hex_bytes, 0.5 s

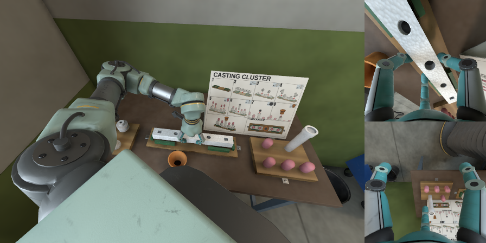R 498 322 11, 0 100 0, -79 0 62, 142, tips 0 -82 147, 71 41 147, -71 41 147. L 43 557 351, 4 100 7, 13 -8 99, 54, tips 0 36 147, 29 -18 146, -29 -18 146. Base. Head 38 51. Camera 614, 0 78 63, 100 0 0

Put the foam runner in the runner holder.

8008008008008008000008008008008008008008008008008067ED8A3800800800A368008238098287E480B7D67E380C800800800800800
